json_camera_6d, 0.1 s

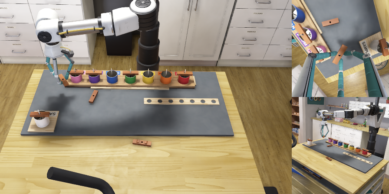R -376 -80 1223, -4 69 72, -83 38 -41, 23, tips 0 -18 199, 15 10 199, -14 11 199. Base. Camera 1818, 3 -69 -72
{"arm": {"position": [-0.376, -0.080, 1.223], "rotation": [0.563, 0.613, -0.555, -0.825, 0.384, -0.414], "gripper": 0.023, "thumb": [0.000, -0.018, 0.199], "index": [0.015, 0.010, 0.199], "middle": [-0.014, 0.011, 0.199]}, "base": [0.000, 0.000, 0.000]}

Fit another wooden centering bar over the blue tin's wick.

{"arm": {"position": [-0.333, -0.102, 1.226], "rotation": [0.710, 0.527, -0.466, -0.703, 0.494, -0.512], "gripper": 0.008, "thumb": [0.000, -0.011, 0.197], "index": [0.009, 0.005, 0.197], "middle": [-0.008, 0.005, 0.197]}, "base": [0.000, 0.000, 0.000]}
